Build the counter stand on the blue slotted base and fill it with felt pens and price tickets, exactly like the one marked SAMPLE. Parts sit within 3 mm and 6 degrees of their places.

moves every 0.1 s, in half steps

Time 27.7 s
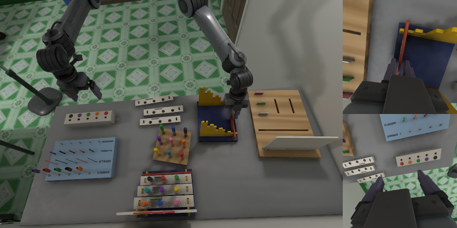C562 R397651351500600500400500498094e402598441 L553699344499597475400500504024e510604424

L495440505
L491420495502500500500
L482408484504500500526e488494519
L474406479504500498500e504496521
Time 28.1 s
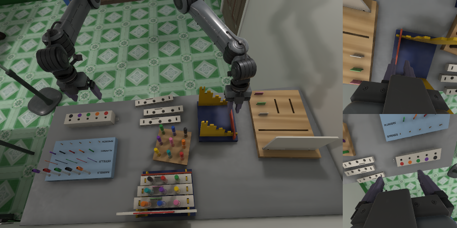C562 R397651351500600500400500498094e402598441 L550680342499597476400500504024e506602428

L470408484506498499500e498496516
R500500500 L459410487508494499500
L446416494508486499500
L437426509510474497500
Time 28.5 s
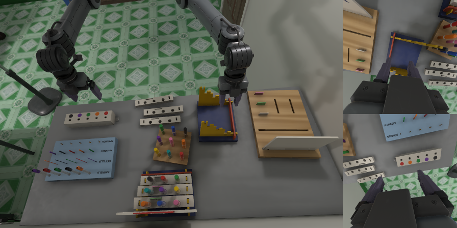C562 R397651351500600500400500498094e402598441 L540661340502598482400502495050e507601433

L427442524512466497500
L417462537512460497500
L408480544510456499500
L406496547510450499500
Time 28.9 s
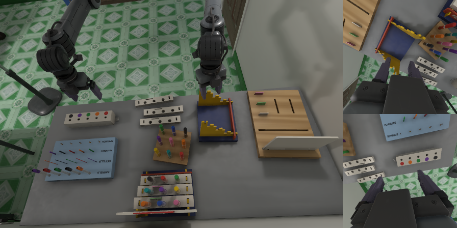C562 R397651351500600500400500498094e402598441 L521653348509599492407505465050e532598442

L406512545508446499500
L407526539506444499500
L409540534506442501500
L411550524504442502500
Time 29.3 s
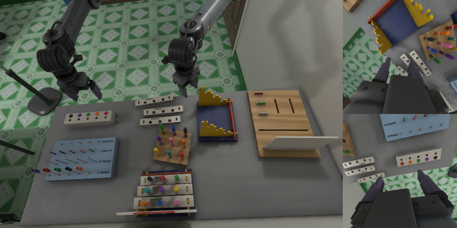C562 R397651351500600500400500498094e402598441 L501659357511599501430509429050e547598431

L414560516500442504500
L420566513497442506500
L424570511497444506500
L426574510495448507500
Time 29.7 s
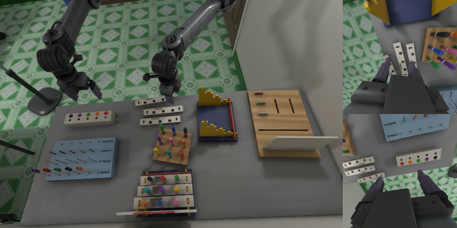C562 R397651351500600500400500498094e402598441 L483675359507600503467505406050e539602424

L435578508493452507500
L443584509495456507500
L453584507495464505500e431504508
L465580506495472505500e441500503
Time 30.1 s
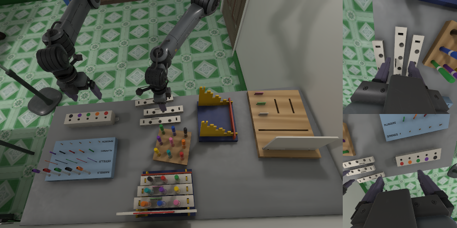C562 R397651351500600500400500498094e402598441 L472691361502600501495502400050e524604425

L479568504498480504500e454500501
L485548506500488502500
L492526501
L498510500
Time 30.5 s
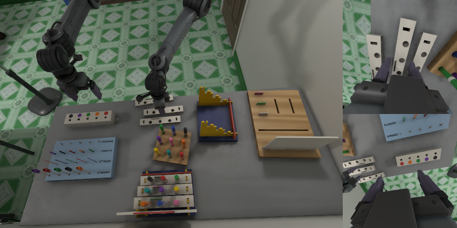C562 R397651351500600500400500498094e402598441 L468702362500600501506501400050e516604424

hold
hold
hold
hold
L502516500498500502500
